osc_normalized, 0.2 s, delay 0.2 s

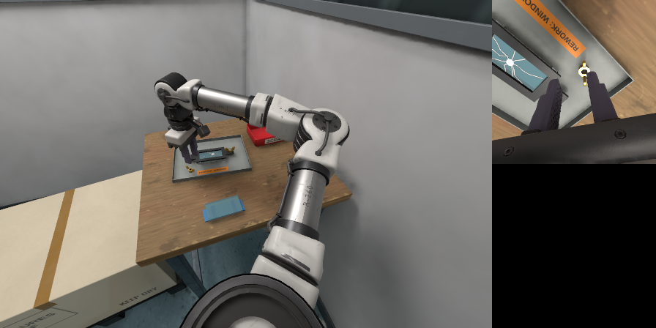R 694 218 66, 1 0 -100, -96 28 0, 30. Base. Head 4 45. Camera 251 6 486, 71 5 -71, 7 -100 0

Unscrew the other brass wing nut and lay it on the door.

[0.097, -0.124, 0.000, 0.002, 0.002, -0.678, 0.20, 0.000, 0.000, 0.000, 0.000, 0.000]
